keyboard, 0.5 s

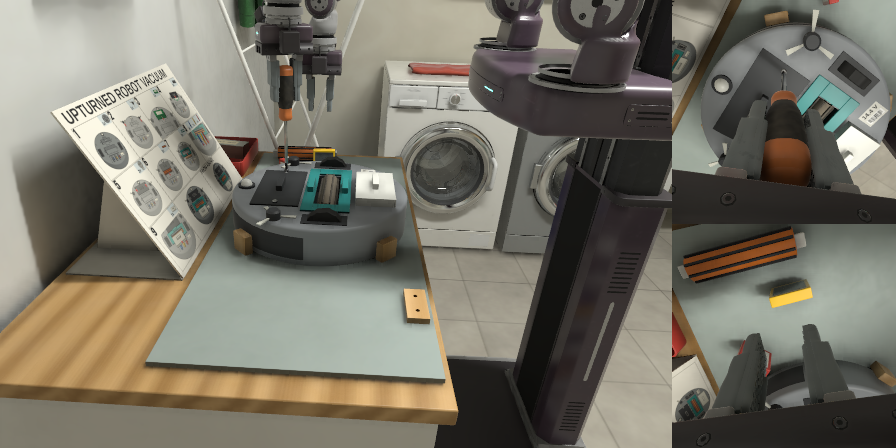R -29 267 1130, 0 100 0, 100 0 -5, 32. L -91 197 914, 0 100 0, 93 0 37, 30. Base. Camera 436, 1 46 89, 100 -3 0

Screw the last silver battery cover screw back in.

L> d1 e63 x9
